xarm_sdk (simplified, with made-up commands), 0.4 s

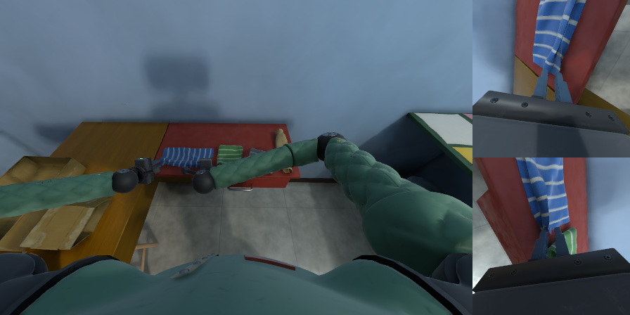R 592 143 797, 81 10 -58, 59 0 81, 15. L 593 394 797, 80 -11 -59, -59 0 -81, 15. Base. Head 0 52. Camera 136 6 1434, 62 0 -79, 0 -100 0
right.set_servo_cartesian([592.2, 142.6, 797.2, 125.8, -3.4, 94.4])
right.set_gripper_position(115)
left.set_servo_cartesian([593.4, 393.8, 796.9, -126.1, -3.6, -95.3])
left.set_gripper_position(118)
base.move(0.0, 0.0, 0.0)
head.move(-0.1, 51.6)

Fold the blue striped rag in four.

right.set_servo_cartesian([563.4, 144.7, 819.9, 130.2, -3.7, 93.7])
left.set_servo_cartesian([565.4, 394.7, 818.6, -129.9, -3.3, -95.0])
head.move(0.1, 51.5)
